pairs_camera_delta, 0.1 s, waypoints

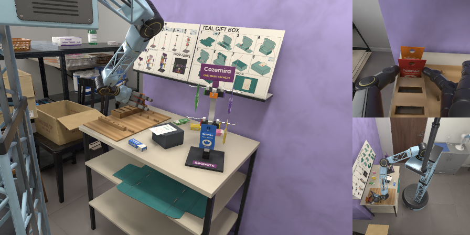R -258 -108 1498, 49 24 84, 79 27 -54, 56, tips 0 -41 176, 30 123 159, 0 38 178, -30 123 159. Base. Camera 552, 7 -93 -37

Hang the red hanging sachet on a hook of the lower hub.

position x=+0 y=+0 z=-1 rotation rx=+0.3 ry=-0.5 rz=-0.1 grip=-16 thumb thumb_x=+0 thumb_y=+5 thumb_z=-1 index index_x=+0 index_y=-5 index_z=+4 middle middle_x=+0 middle_y=-8 middle_z=-2 ring ring_x=+0 ring_y=-5 ring_z=+4 | base forward=+0 left=+0 turn_left=+0.1
